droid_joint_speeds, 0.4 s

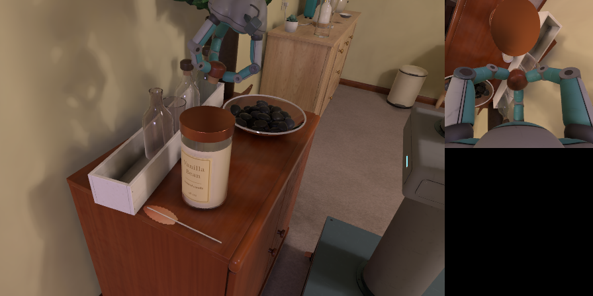R joints -32 5 18 94 -6 45 28, 586 251 295, 32 11 -94, 94 12 33, 35, tips 0 -31 165, 22 12 161, -22 12 160. Camera 291 798 522, 35 -75 -56, -88 -47 6

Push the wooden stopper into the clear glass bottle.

[0.16, 0.82, -0.25, -0.94, 0.12, 0.66, -0.26, 0.89, 0.000, 0.003, -0.003, 0.000, 0.000, 0.000, -0.003, 0.000, 0.003]
